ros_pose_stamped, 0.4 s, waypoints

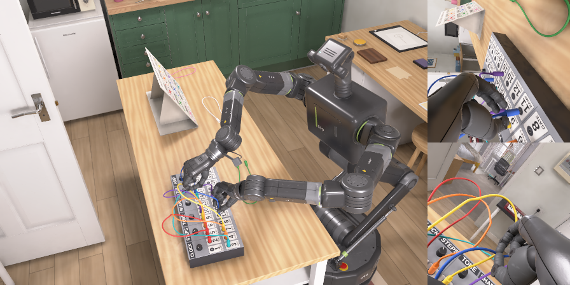R 724 0 179, 34 0 -94, 94 -2 34, 0, tips 17 40 107, 19 51 108, 7 45 63, -10 43 56, -22 42 51. L 651 53 98, 58 -16 -80, 27 96 0, 11, tips 15 -34 124, 24 -59 126, 6 -60 125, -10 -40 65, -22 -39 58. Base. Camera 1099 955 1213, -35 -70 -63, -87 49 -6
right_pose: {position: {x: 0.7239, y: 0.0005, z: 0.1792}, orientation: {x: 0.703, y: 0.690, z: 0.122, w: 0.121}}
right_gripper: {position: 0.0000}
right_thumb: {thumb_x: 0.0167, thumb_y: 0.0396, thumb_z: 0.1068}
right_index: {index_x: 0.0192, index_y: 0.0510, index_z: 0.1079}
right_middle: {middle_x: 0.0069, middle_y: 0.0445, middle_z: 0.0633}
right_ring: {ring_x: -0.0102, ring_y: 0.0426, ring_z: 0.0555}
right_little: {little_x: -0.0219, little_y: 0.0421, little_z: 0.0508}
left_pose: {position: {x: 0.6512, y: 0.0526, z: 0.0976}, orientation: {x: 0.131, y: 0.939, z: -0.042, w: 0.314}}
left_gripper: {position: 0.0106}
left_thumb: {thumb_x: 0.0151, thumb_y: -0.0340, thumb_z: 0.1244}
left_index: {index_x: 0.0238, index_y: -0.0595, index_z: 0.1256}
left_middle: {middle_x: 0.0060, middle_y: -0.0596, middle_z: 0.1251}
left_ring: {ring_x: -0.0097, ring_y: -0.0403, ring_z: 0.0652}
left_little: {little_x: -0.0216, little_y: -0.0392, little_z: 0.0583}
base: {forward: 0.0000, left: 0.0000, turn_left: 0.000}

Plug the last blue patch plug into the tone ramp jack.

right_pose: {position: {x: 0.7240, y: 0.0005, z: 0.1792}, orientation: {x: 0.703, y: 0.690, z: 0.122, w: 0.121}}
right_thumb: {thumb_x: 0.0211, thumb_y: 0.0608, thumb_z: 0.0916}
right_index: {index_x: 0.0241, index_y: 0.0321, index_z: 0.0921}
right_middle: {middle_x: 0.0069, middle_y: 0.0446, middle_z: 0.0632}
right_ring: {ring_x: -0.0107, ring_y: 0.0421, ring_z: 0.0561}
right_little: {little_x: -0.0215, little_y: 0.0421, little_z: 0.0507}
left_pose: {position: {x: 0.6521, y: 0.0531, z: 0.0982}, orientation: {x: 0.134, y: 0.939, z: -0.043, w: 0.313}}
left_gripper: {position: 0.0045}
left_thumb: {thumb_x: 0.0150, thumb_y: -0.0347, thumb_z: 0.1245}
left_index: {index_x: 0.0236, index_y: -0.0564, index_z: 0.1257}
left_middle: {middle_x: 0.0060, middle_y: -0.0531, middle_z: 0.1250}
left_ring: {ring_x: -0.0097, ring_y: -0.0399, ring_z: 0.0662}
left_little: {little_x: -0.0212, little_y: -0.0388, little_z: 0.0591}
